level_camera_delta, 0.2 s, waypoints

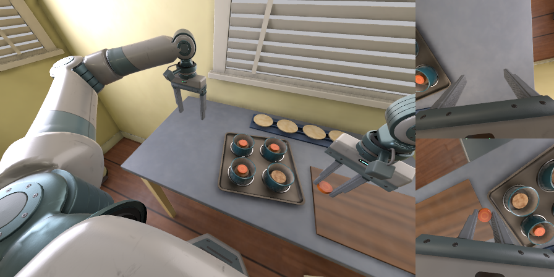R 357 406 178, 1 100 0, -57 1 82, 36. L -72 376 505, 0 100 0, -89 0 45, 103. Base. Camera 503, 0 73 68, 100 0 0

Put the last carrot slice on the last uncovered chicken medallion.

R440510540501499501498 L500500500500500500500 B500499500
